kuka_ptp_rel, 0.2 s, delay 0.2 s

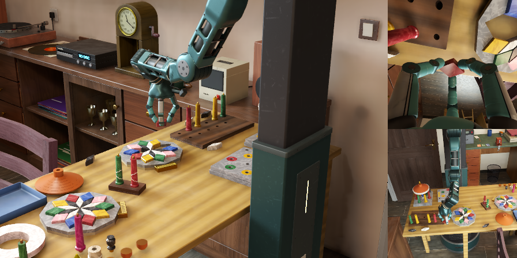R joints 6 25 66 -39 -99 -80, 493 -112 910, 1 0 -100, 33 94 0, 33, tips 0 -26 152, 18 10 151, -23 13 152. Torso joints 834. Base. Camera -837 1210 1615, 62 -69 -37, -75 -67 0

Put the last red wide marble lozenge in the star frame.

PTP_REL {A1 -3.42, A2 -5.70, A3 7.62, A4 -0.03, A5 -3.85, A6 1.79}
GRIP(17.2)
SET_middle({middle_x 1.1, middle_y -0.1, middle_z -0.3})
